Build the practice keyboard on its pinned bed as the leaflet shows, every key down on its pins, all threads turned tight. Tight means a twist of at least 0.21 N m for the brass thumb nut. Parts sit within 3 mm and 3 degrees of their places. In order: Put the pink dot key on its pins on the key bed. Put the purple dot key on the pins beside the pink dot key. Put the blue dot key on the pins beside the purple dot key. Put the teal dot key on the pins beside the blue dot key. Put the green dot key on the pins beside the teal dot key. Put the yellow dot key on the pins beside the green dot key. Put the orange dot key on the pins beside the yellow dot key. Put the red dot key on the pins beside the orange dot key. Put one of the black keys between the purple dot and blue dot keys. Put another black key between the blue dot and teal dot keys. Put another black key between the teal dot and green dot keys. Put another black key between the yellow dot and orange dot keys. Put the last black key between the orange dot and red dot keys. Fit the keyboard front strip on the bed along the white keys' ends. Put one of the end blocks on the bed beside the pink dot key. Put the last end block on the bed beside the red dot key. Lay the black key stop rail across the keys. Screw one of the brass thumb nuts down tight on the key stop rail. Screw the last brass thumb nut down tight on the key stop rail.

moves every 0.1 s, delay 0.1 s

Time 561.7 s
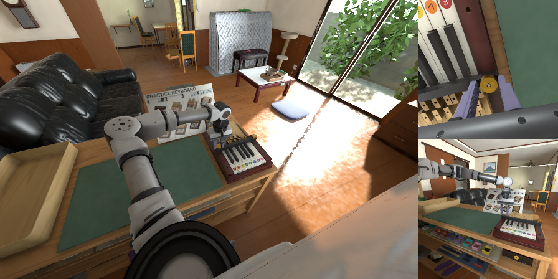C546 R513644375499600500419499442033e442568321

R500500500500442500500
R500500500501442500500
R500500500501443500500
R500500500500443500500e502498501
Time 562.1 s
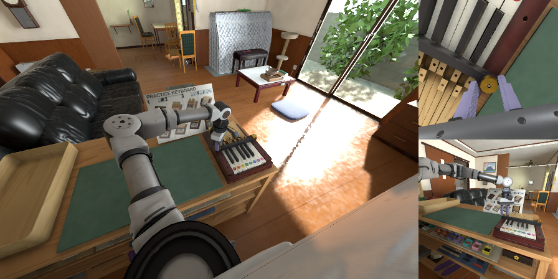C546 R513644375499600500476500403033e442566321

R501500500500442500500
R501500500500442500500
R500500500501443500500
R500500500500443500500
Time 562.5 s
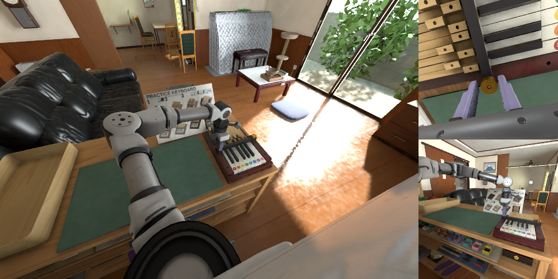C546 R513644375499600500562500421033e443564321

R500499500500442500500
R500499500500442500500
R500500499501442501500e501496500
R500500499500443501500
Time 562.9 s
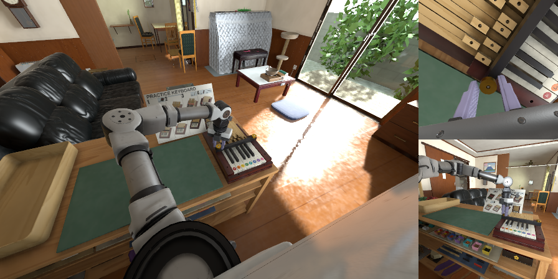C546 R513644375499600500600501490033e444562321

R500500500500443500500
R500500501500443500500
R500500500501442500500
R500500500501442500500
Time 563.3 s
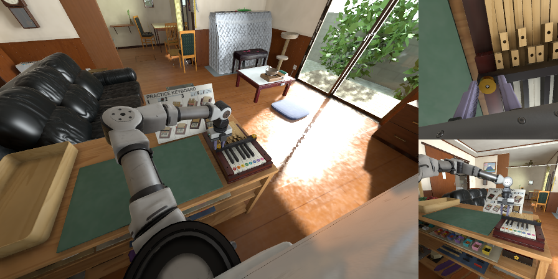C546 R513644375499600499582501557033e445560321

R500500500500442500500
R500500500500451500500
R500500500500472500500
R500500500500490500500
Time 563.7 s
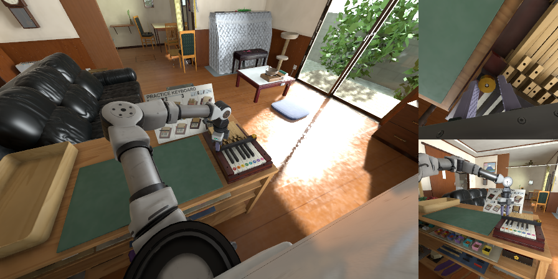C546 R513644375500600500524500597033e446556321

hold
R500500500500500500466
hold
hold
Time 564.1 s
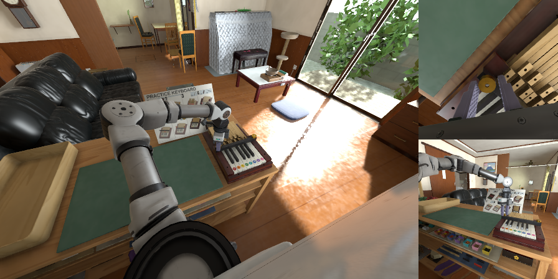C546 R513644375500600500520500598033e446556321

hold
hold
hold
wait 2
R500500501500522500500
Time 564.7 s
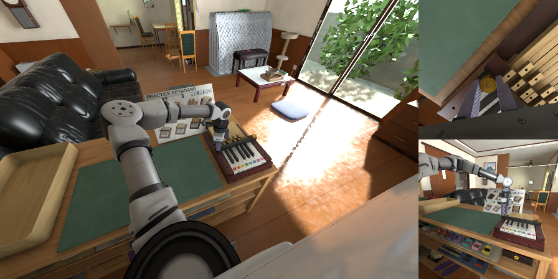C546 R513644375500600500522500598026e446556321

R500500501500544500500
R500500501500556500500
R500500501500557500500
R500500502500558500500
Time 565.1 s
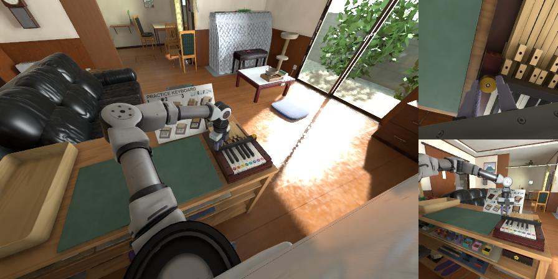C546 R513644375499600500577501564026e444559321

R500500502500558500500
R500500502500557500500
R501500502500557500500
R501500502500557500500
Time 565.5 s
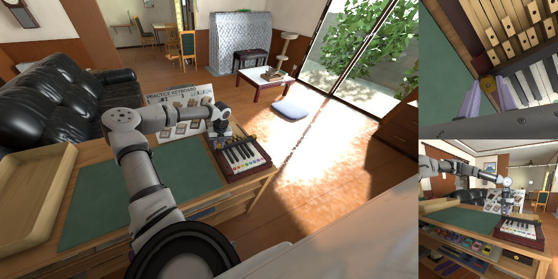C546 R513644375499600500598501480026e444562321

R501500502500557500500
R501500502500557500500
R501500502500558500500
R502500502500558499500
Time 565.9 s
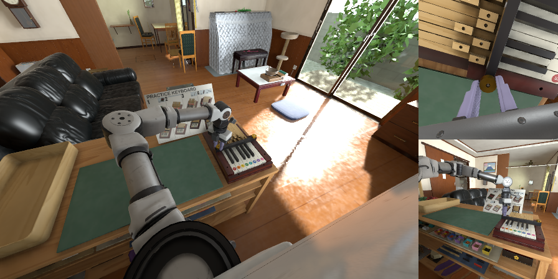C546 R513644375499600500563501422026e443565321

R502500502500558499500
R502500502500557499500
R502500502499557499500
R502500501499557499500
